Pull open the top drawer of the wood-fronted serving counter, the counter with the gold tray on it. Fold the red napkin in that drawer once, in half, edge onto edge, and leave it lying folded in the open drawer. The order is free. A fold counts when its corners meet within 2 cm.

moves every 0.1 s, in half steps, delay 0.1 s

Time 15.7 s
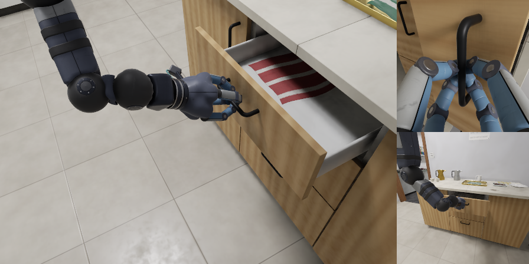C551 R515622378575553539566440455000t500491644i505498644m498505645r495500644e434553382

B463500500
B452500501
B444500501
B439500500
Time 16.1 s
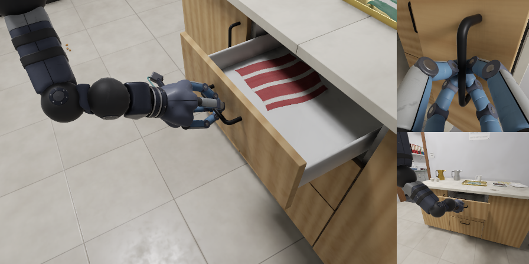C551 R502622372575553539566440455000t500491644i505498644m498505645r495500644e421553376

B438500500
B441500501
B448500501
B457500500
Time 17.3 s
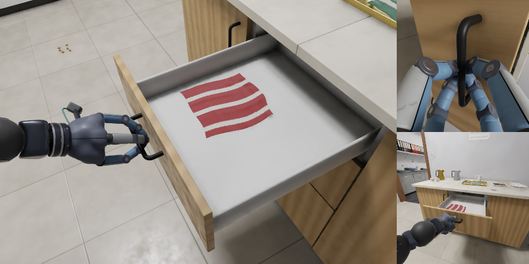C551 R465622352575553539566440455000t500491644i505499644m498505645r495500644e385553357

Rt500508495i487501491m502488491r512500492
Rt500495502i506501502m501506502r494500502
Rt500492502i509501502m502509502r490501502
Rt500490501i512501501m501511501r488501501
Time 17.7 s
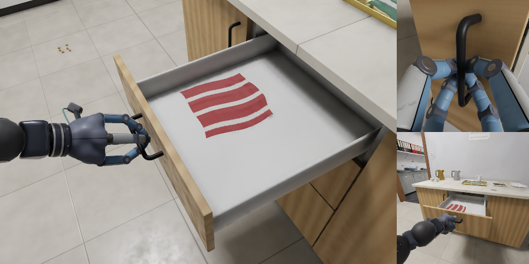C551 R465622352575553539566440455006t500488646i509499646m499509646r492499645e385553357

Rt500489501i512501501m501512500r487501501
Rt500488500i513500500m500513500r487500501
Rt500491500i511500500m500511500r489500500
Rt500495500i507500500r493500500
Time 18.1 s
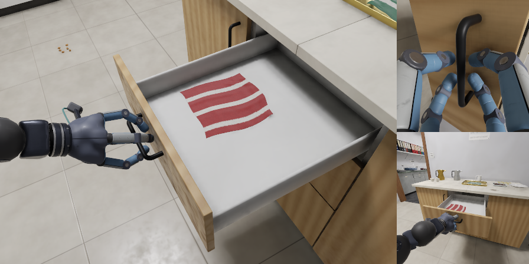C551 R465622352575553539566440455033t500474647i523500646m500523646r477500646e385553357

Rt500499500
Rt500501500
R494496499499502504500
R489490495496506509500
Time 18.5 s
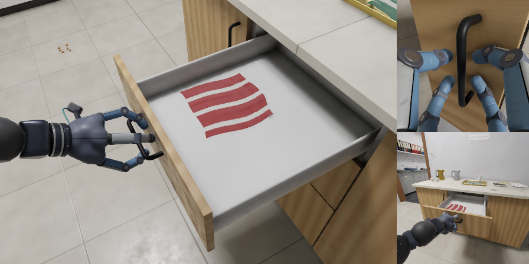C551 R465622352575554539566441455040t500472647i528500646m500528646r472500646e384553358

R479484491492512515500
R472478487491518521500
R476478490493524519500
R484484496495532513500
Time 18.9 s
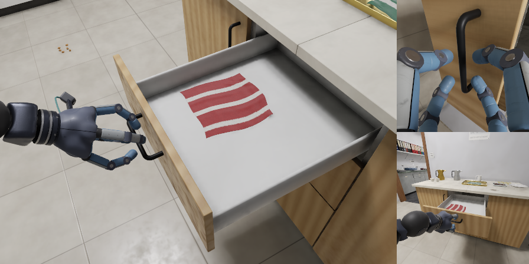C551 R460619350571564528568446451040t500472646i528500646m500528646r472500646e380552366

R492484500495534511500
R492478500497532514500
R495470495497528514500
R499464498497524514500
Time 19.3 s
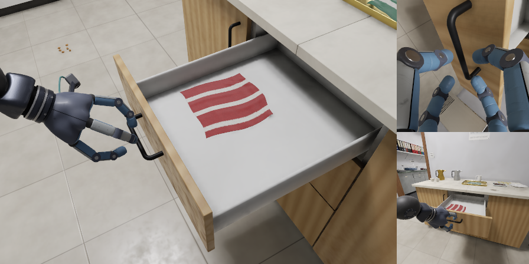C551 R458615349569572510560451437040t500472646i528500646m500528646r472500646e366548374

R500460500497522514500
R508444502498518516500
R516422504499512520500
R519424508500506518500
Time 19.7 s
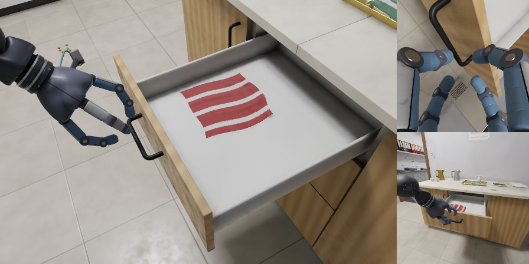C551 R458604349560580500556457429040t500472646i528500646m500528646r472500646e354547358

R513446507501502515500
R505472503
R504490499500498502500
R500498498
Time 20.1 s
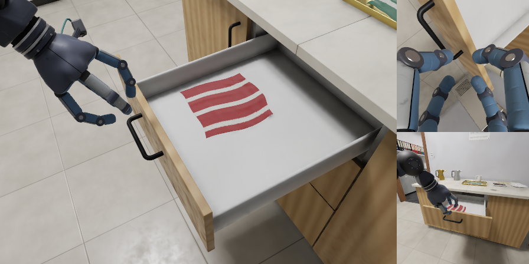C551 R460594350553585499558462428040t500472646i528500646m500528646r472500646e360549351

hold
hold
hold
B504499500
B515498500
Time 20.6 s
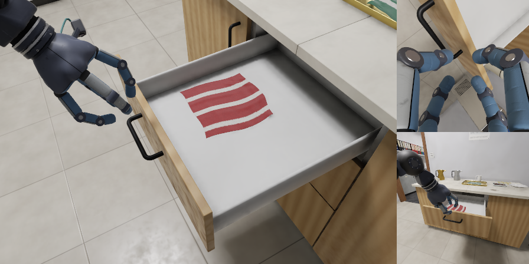C551 R460594350553585499559462428040t500472646i528500646m500528646r472500646e361549352

B529496500
B541494500
B551492500
B557491500
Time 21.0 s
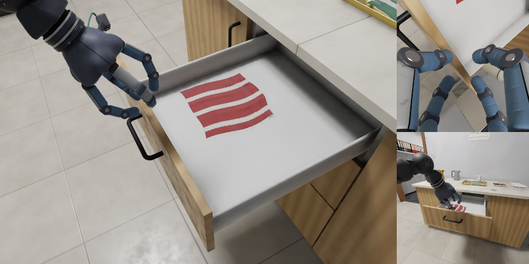C551 R473594354553585499559462429040t500472646i528500646m500528646r472500646e371549356

B560491500
B558491500
B553492500
B544493500
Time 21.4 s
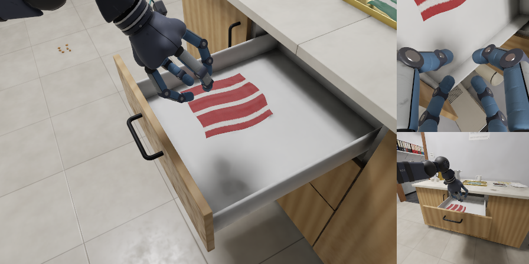C551 R498594363554584499559462429040t500472646i528500646m500528646r472500646e395549364

B532495500
B518497500
hold
hold
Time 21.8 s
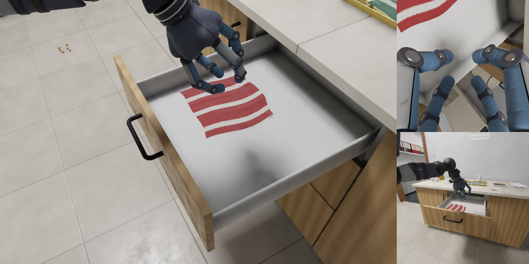C551 R510594367553585499559462429040t500472646i528500646m500528646r472500646e410549369

hold
hold
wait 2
Rt500498501i503500501m500502501r498500501
Rt500487504i517500505m500513504r481500505
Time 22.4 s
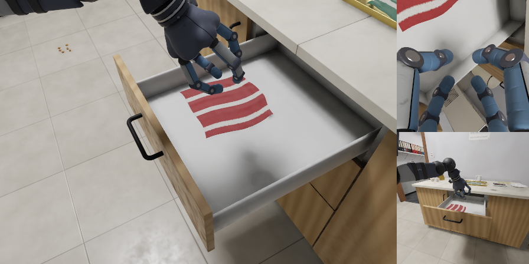C551 R509594366553585499559462429040t500472646i528500646m500528646r472500646e409549368

Rt500470505i546500503m500533505r452500503
Rt500453501i569500491m500548501r428500488
Rt500456496i560500484m500544496r442500485
Rt500473495r460500481
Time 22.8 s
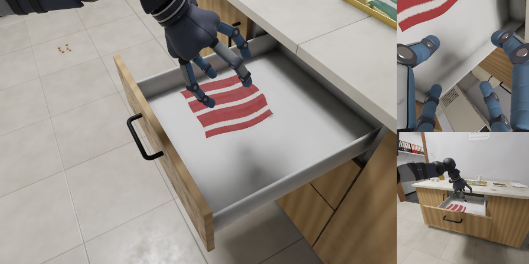C551 R509594366553585499559462429101t500441652i571500651m500558652r427500650e410549368

Rt500489496i516500490
Ri513500490r490500492
Rr496500497
R501502502500498500500t500507500m500498500r496500497
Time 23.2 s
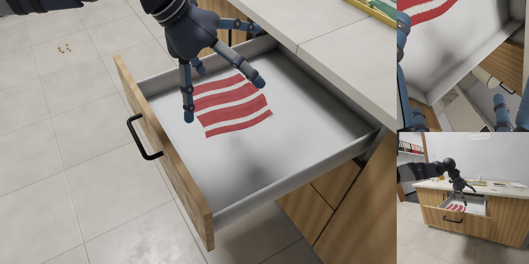C551 R509594366553585499559462429150t500414647i609500634m500585647r389500633e410549368

R508508508497492503500t500511500m500494500
R517516516495486505500t500512500m500491500
R525526526494480509500t500509500m500490500
R527534533491474510500t500507500m500490500
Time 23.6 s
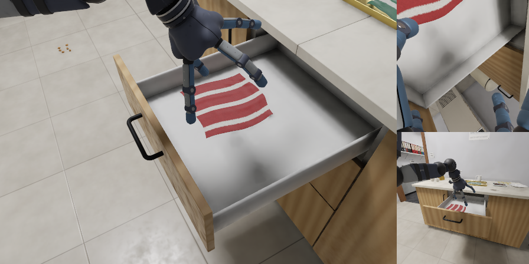C551 R511596368552585500563462433138t500425647i614500629m500579647r386500630e412550368

R533536536491472510500t500505500m500489500
R531536536491470512500t500504500m500489500
R531536536489470512500t500505500m500489500
R531536536489470512500t500506500m500489500
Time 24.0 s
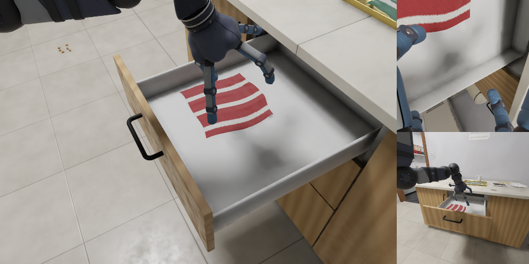C551 R517604376544590504579464450116t500433647i614500629m500566647r386500629e423553367

R531538536491470514500t500507500m500489500
R532538532491470514500t500508500m500489500
R530538532489468514500t500508500m500489500
R526538531489468514500t500507500m500488500
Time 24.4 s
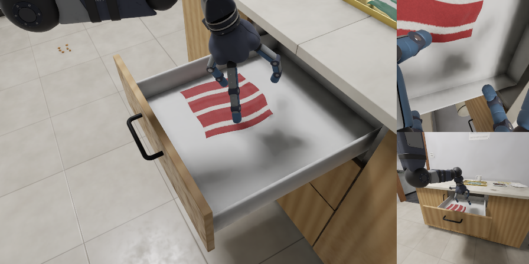C551 R524612383534594506591469472095t500441647i614500629m500552647r386500629e437554368

R524536528491470514500t500507500m500488500
R523536526491470514500t500508500m500488500
R521536523491468514500t500509500m500488500
R520534521492468515500t500510500m500488500
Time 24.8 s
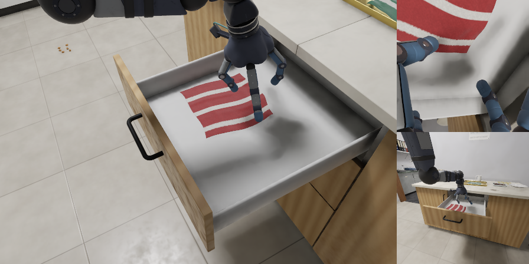C551 R529621389523597505597478497072t500451647i614500629m500539647r386500629e450552371

R517534516492470517500t500511500m500488500
R513532513492470517500t500511500m500488500
R511528513494470515500t500511500m500493500
R507524506494476515500t500511500m500494499
